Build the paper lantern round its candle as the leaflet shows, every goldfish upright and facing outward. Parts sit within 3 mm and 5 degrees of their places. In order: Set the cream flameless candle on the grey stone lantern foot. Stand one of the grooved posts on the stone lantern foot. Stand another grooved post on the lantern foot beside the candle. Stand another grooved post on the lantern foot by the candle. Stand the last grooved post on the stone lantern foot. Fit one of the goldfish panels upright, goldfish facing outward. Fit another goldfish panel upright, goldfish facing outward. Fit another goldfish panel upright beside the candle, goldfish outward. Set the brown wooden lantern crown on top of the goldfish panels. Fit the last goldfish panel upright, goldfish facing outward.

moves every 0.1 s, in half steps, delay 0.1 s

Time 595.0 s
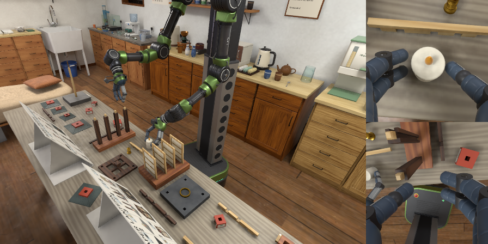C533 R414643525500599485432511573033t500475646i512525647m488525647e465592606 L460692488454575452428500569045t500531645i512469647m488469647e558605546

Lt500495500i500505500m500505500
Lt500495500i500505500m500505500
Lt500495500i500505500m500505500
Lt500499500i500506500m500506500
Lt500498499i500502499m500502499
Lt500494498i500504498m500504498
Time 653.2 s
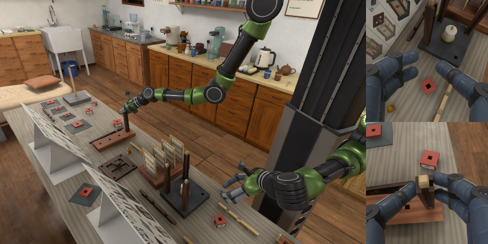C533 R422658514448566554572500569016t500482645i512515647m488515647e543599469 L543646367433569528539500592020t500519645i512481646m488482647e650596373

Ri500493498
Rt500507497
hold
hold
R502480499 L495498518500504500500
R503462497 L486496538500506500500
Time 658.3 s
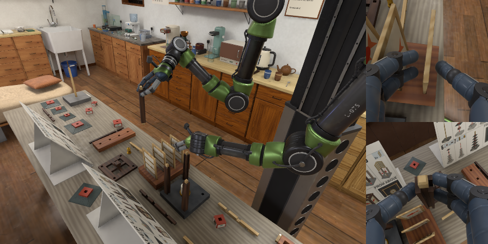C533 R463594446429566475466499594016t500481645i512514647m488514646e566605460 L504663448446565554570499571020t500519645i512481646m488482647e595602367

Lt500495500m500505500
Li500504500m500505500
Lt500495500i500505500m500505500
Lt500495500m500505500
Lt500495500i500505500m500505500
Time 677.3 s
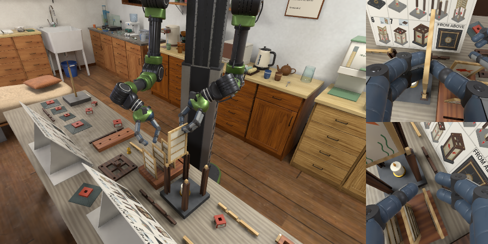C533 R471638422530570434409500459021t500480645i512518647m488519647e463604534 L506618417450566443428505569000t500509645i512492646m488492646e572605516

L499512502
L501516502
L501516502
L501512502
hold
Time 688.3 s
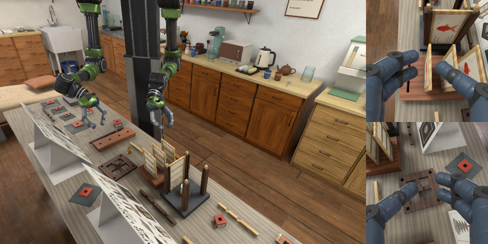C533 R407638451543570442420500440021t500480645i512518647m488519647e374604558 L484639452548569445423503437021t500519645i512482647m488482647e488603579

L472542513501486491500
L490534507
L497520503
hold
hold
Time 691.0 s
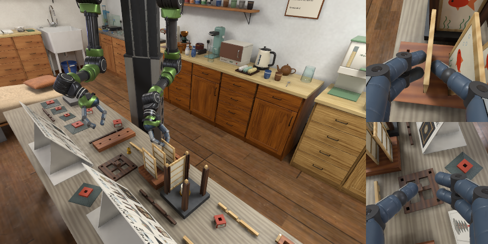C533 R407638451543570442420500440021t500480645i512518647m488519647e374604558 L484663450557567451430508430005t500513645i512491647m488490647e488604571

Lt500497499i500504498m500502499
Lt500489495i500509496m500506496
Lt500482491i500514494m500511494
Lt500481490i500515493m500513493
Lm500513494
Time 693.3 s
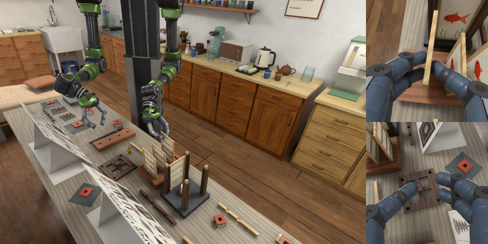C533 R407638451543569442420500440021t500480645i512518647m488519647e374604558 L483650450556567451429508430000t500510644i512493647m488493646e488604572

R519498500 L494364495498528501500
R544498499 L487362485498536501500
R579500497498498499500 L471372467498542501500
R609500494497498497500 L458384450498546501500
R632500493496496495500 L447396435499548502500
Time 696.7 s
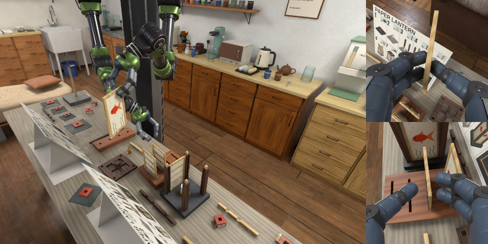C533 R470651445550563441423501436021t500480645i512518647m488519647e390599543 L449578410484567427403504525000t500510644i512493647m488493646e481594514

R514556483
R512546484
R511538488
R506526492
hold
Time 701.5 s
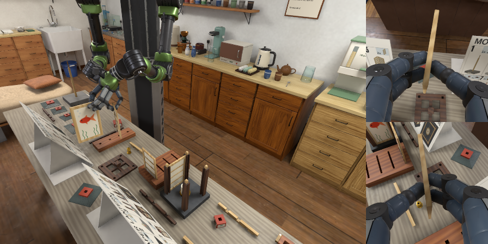C533 R414630481526563427406498465000t500491645i512508647m488508646e371601600 L417601425451565442427505568000t500511644i512494646m488493646e476598523

R389470582499520502500
R393480581499520502500
R402494576499520502500
R427516556499516502500
R454534535499512502500
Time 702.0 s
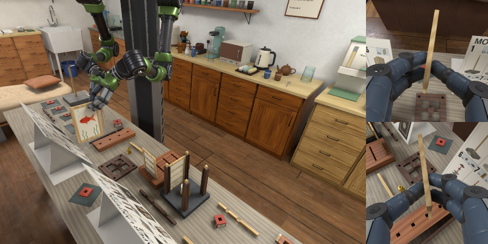C533 R395626494517563424403497476000t500491645i512508647m488508646e379595616 L417601425451565442427505568000t500511644i512494646m488493646e476598523

R478534517 L501500502
hold
R497510503500502500500
R499504502500502500500
hold
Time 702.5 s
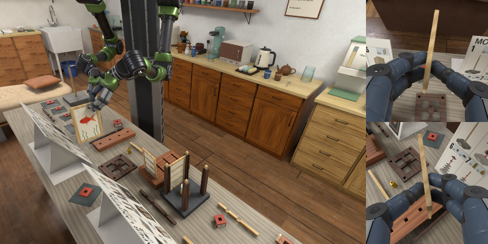C533 R391631497513563423402496480000t500491645i512508647m488508646e385592620 L417601425451565442427505568000t500511644i512494646m488493646e476598523

hold
Rt500517492i500483492m500486494
hold
L502498501i500515493
R502500501
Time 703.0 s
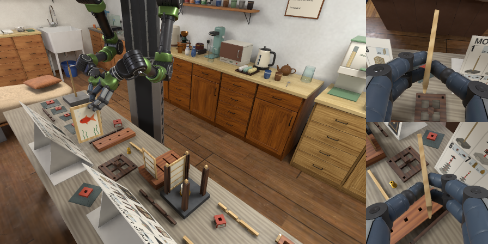C533 R391631497513563423402496480000t500491645i512508647m488508646e385592621 L417601425451565442427505568000t500511644i512494646m488493646e476598523

hold
hold
hold
hold
L501500502 B500502499
B500505497
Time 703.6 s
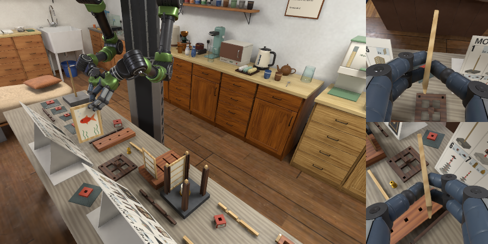C533 R391631497513563423402496480000t500491645i512508647m488508646e385592621 L418601425451565442427505568000t500510644i512494646m488493646e476598523

B500510495
B500514493
L507498502 B499518491
B499522489
B500526487
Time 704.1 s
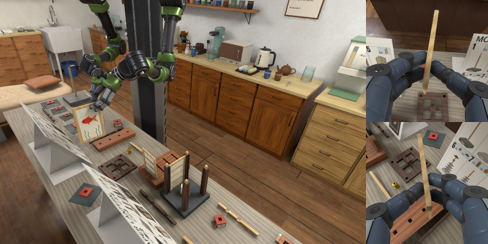C533 R396631497511563423402496483000t500491645i512508647m488508646e393592621 L421601425449565443428505570000t500510644i512494646m488493646e482598521

B500530485
B500534483
B499537481
B500541479
B500544477
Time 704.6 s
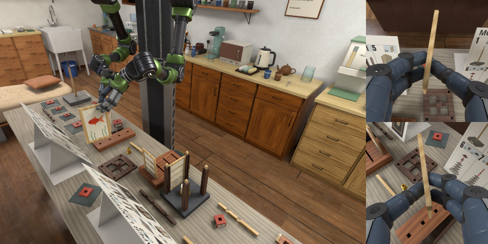C533 R407631497507563422401496488000t500491645i512508647m488508646e408592621 L427601423446565446432505574000t500510644i512494646m488493646e492598517

B500548475
B499551474
B500554472
B500557471
B500560469
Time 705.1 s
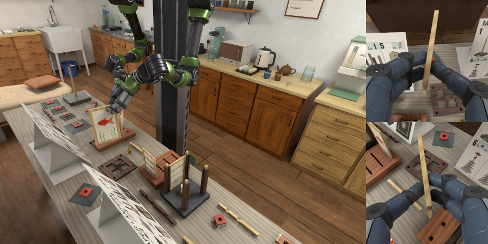C533 R426631496499563422400496499000t500491645i512508647m488508646e443592618 L439601420441565452440505580000t500510644i512494646m488493646e514598506

B500562468
B500564467
B500567466
B500569465
B501571464
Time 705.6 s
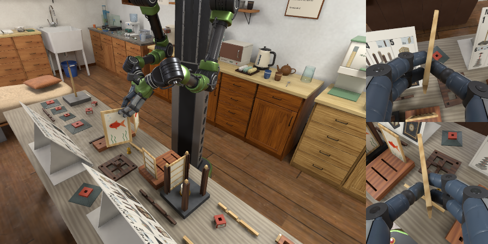C533 R446631492490563423401496509000t500491645i512508647m488508646e472592613 L451601416436565458449505586000t500510644i512494646m488493646e533598494

B501572463
B501574462
B500574462
B500575462
B501576461
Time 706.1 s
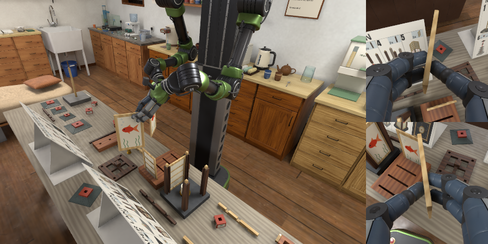C533 R470631484480563425403496523000t500491645i512508647m488508646e512592601 L465601408431565467461505592000t500510644i512494646m488493646e556598475

B501577460
B501577460
B500577461
B500577461
B500577461
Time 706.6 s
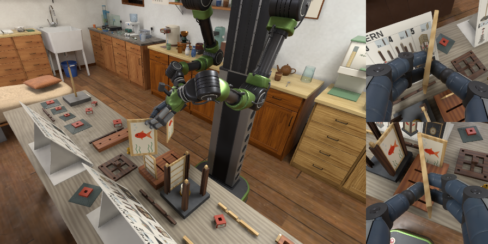C533 R497631472469563429407496537000t500491645i512508647m488508646e559592579 L480601397427565478476505597000t500510644i512494646m488493646e582598447

B501576461
B501575461
B501574462
B500573463
B500571464
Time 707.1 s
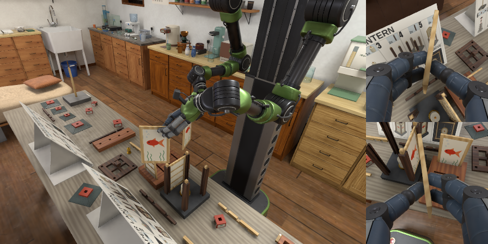C533 R517631459460563433413496549000t500491645i512508647m488508646e588592560 L490601387425565487488505599000t500510644i512494646m488493646e596598426

B500569464
B501567465
B501566467
B500563468
B500561469
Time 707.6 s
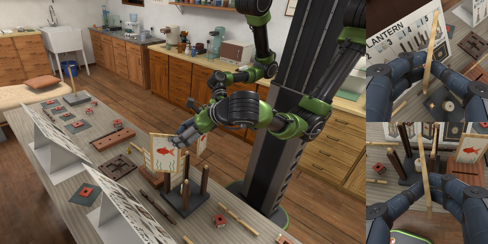C533 R534631443452563439419496559000t500491645i512508647m488508646e618592534 L499601375424565497500505600000t500510644i512494646m488493646e610598401

B500558470
B500555472
B500552473
B500549475
B500546477
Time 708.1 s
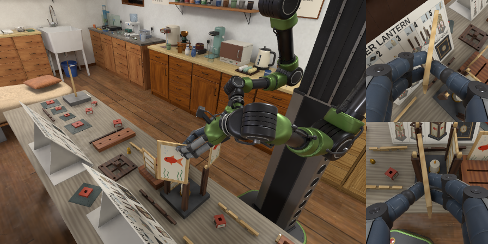C533 R548631429446563444426496567000t500491645i512508647m488508646e641592510 L506601365424565505511505599000t500510644i512494646m488493646e618598379

B499542479
B499538480
B499534482
B500531484
B500528486
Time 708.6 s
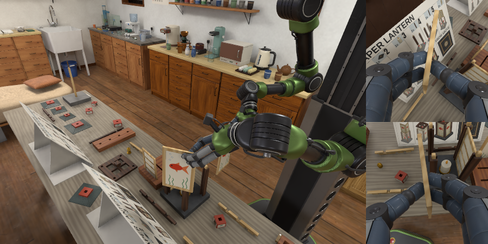C533 R556631418442563448431496572000t500491645i512508647m488508646e656592492 L510601357424565510518505598000t500510644i512494646m488493646e623598362

B500524488
B500519490
B500515492
B500511494
B499507496
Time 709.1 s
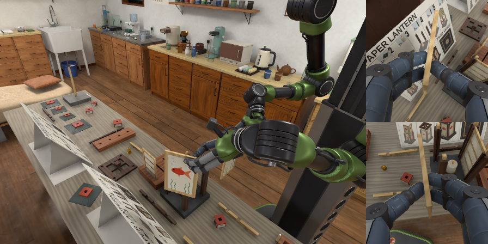C533 R560631412440563450434496575000t500491645i512508647m488508646e663592481 L511601353425565513521505598000t500510644i512494646m488493646e625598353

hold
hold
hold
hold
hold
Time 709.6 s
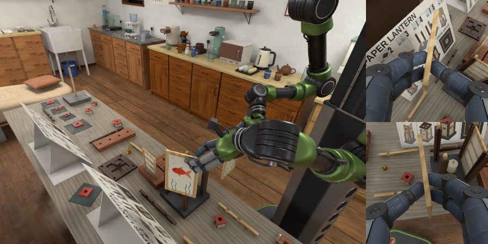C533 R560631412440563450434496575000t500491645i512508647m488508646e664592479 L511601353425565513522505597000t500510644i512494646m488493646e625598352

hold
Rt500516492i500482491m500485493
hold
hold
L497500518500506500500
L493504538500514500500
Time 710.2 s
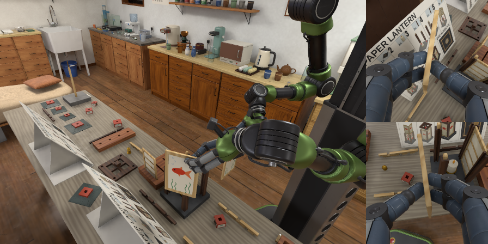C533 R560631412440563450434496575000t500490645i512507647m488508646e664592479 L511601353425565513522505597000t500510644i512494646m488493646e625598352

L485508565500528500500
L479512590500538500500
L475512608500544500500
L473516617500548500500
L474524615502548499500
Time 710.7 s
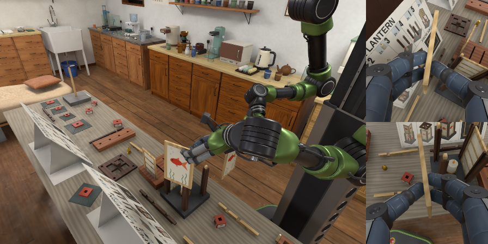C533 R560631412440563450434496575000t500490645i512507647m488508646e664592479 L508603368429565528541505591000t500510644i512494646m488493646e618595354

L477534603502548499500
L486546576502540499500
L491550547500528500500
L498540521500516500500
L500522508500508500500
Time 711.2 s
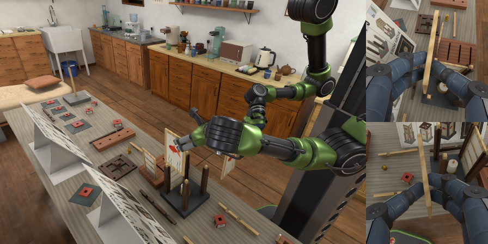C533 R560631412440563450434496575000t500490645i512507647m488508646e664592479 L504610384439565546563505577000t500510644i512494646m488493646e610591356

L502508501
hold
hold
hold
L507502504
L511506509
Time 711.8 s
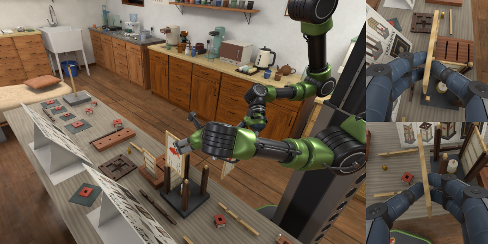C533 R560631412440563450434496575000t500490645i512507647m488508646e664592479 L504613385441565548566505575000t500510644i512494646m488493646e610590356

L514512510498500499500
L511514509
L508518506
L505522503
hold
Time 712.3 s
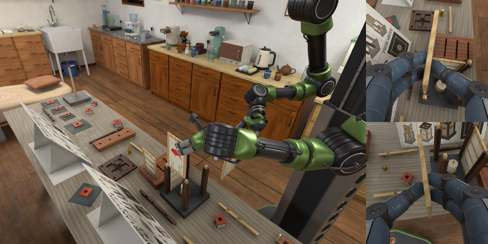C533 R560631412440563450434496575000t500490645i512507647m488508646e664592479 L505616387441566547566505575000t500510644i512494646m488493646e611591357

hold
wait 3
L502500501
L502502501
L502506501
L502512501
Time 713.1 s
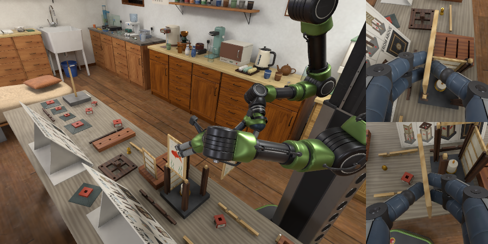C533 R560631412440563450434496575000t500490645i512507647m488508646e664592479 L505618387441566547566505575000t500510644i512494646m488493646e611591357

L502516501
L502516499
L502512499
hold
hold
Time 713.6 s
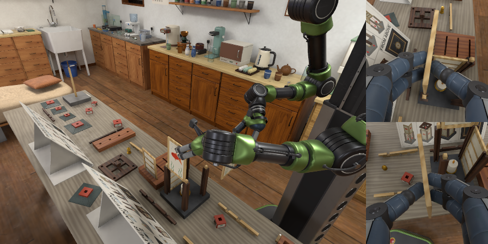C533 R560631412440563450434496575000t500490645i512507647m488508646e664592479 L505621387441566547566505575000t500510644i512494646m488493646e612591357

hold
hold
L504512501
L504528499
L504550499
L502564499
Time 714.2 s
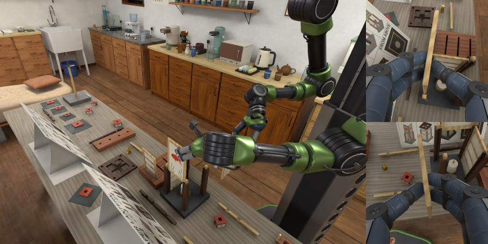C533 R560631412440563450434496575000t500490645i512507647m488508646e664592479 L505623387441566547566505575000t500510644i512494646m488493646e612592357

L502578499
L502586501
L502592501
L502596501
L502596499
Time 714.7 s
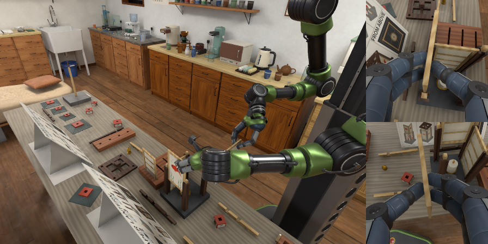C533 R560631412440563450434496575000t500490645i512507647m488508646e664592479 L505639387441566547566505575000t500510644i512494646m488493646e611591357

L502594499500498500500
L502580499
L504564499
L504546501
L504532501
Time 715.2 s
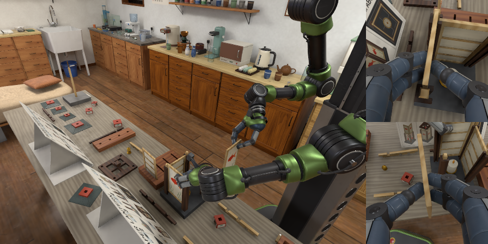C533 R560631412440563450434496575000t500490645i512507647m488508646e664592479 L505656387441566547566505575000t500510644i512494646m488493646e607588356

hold
L502508499
L502502499
hold
hold
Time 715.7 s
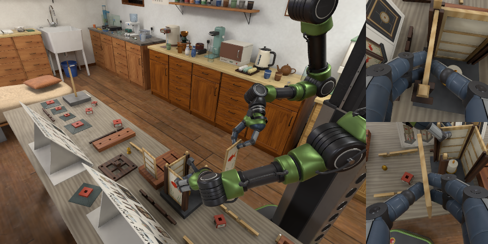C533 R560631412440563450434496575000t500490645i512507647m488508646e664592479 L505659387441566547565505575000t500510644i512493646m488493646e605587356

Lt500488495i500512495m500511495
Lt500496499i500504499m500504499
Lt500501500i500499500m500499500
Lt500502500i500498500m500498500
Lt500503500i500497500m500497500
Lt500504500i500496500m500496500
Lt500508500i500491500m500492500
Lt500505500
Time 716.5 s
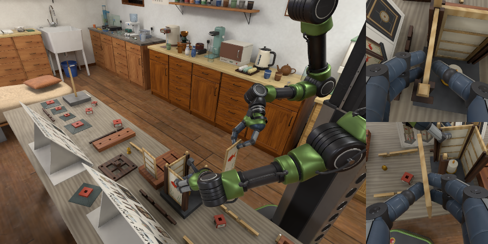C533 R560631412440563450434496575000t500490645i512507647m488508646e664592479 L505660387441566547565505575009t500515645i512489647m488488646e605587356

hold
Li500497500
L502494499m500498501
Rt500516493 L500478500t500500501
L502456499
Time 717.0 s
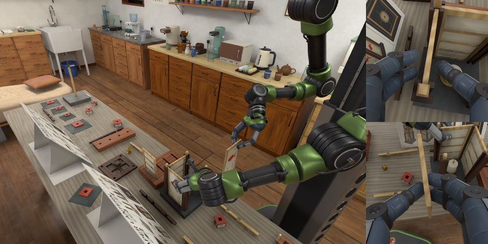C533 R560631412440563450434496575000t500490645i512507647m488508646e664592479 L505659387441566547565505575020t500519645i512482647m488482647e606587356

L507428496
L520408490
L543406476500492500500
L569420464499484498500
L594456459501470496500
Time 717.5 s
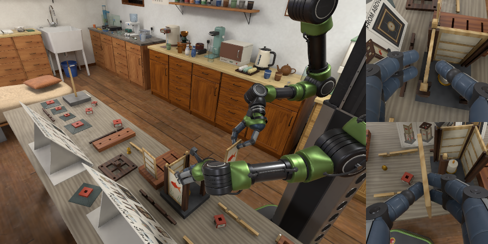C533 R560631412440563450434496575000t500490645i512507647m488508646e664592479 L508645385440566546564505577021t500519646i512482647m488481647e613592356

R502496499 L609488458501460496500
R502480499 L616512462500454494500
R495460497 L617522464500450494500
R478436488500502500500 L617526464500448494500
R454420479 L614528463500448494500
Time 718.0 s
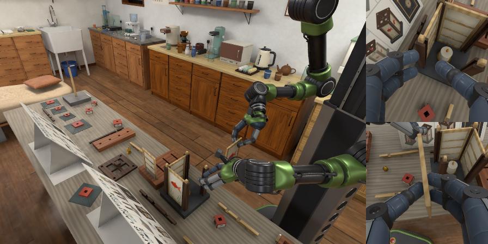C533 R559627411440563450434496575000t500490645i512507647m488508646e663592479 L531644376432569526538503592021t500519646i512482647m488481647e647604360

R426420464 L614528463500448494500
R406428453500502500500 L614528463500448494500
R391436446 L614528463500448494500
R386444443498504501500 L614528463502448493500
R387454445 L612526463502450493500
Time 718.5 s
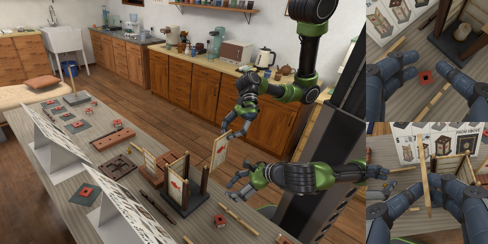C533 R542613403439563451435496576000t500490645i512507647m488508646e641602474 L553650368431572502504501600021t500519646i512482647m488481647e675604365

R394468449 L612526463502450493500
R421496461 L612526463502450493500
R451520475500502500500 L615528465502448493500
R480528489 L615528465503448495500
L615526465503448495500
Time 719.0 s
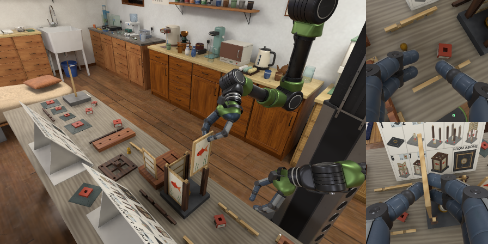C533 R527612395439563452436497577000t500490645i512507647m488508646e625605467 L574656360438576481470500595021t500519646i512482647m488481647e698597369

L612526463503450495500
L605524466503452495500
L589522471503458495500
L568516477501468498500
L543510485499480498500
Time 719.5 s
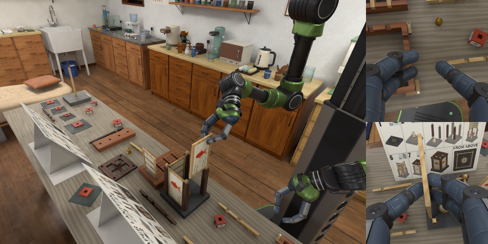C533 R527613395439563452436497577000t500490645i512507647m488508646e625605467 L593660354448578466445499583021t500519646i512482647m488481647e711589369

hold
hold
L504500499500498500500
hold
hold
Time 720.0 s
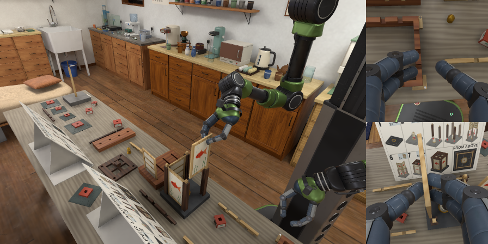C533 R527613395439563452436497577000t500490645i512507647m488508646e625605467 L597661353451579463439500579021t500519646i512482647m488481647e715587368

R495502506
R491506511
R489510512498498499500
R490514509
R495518506
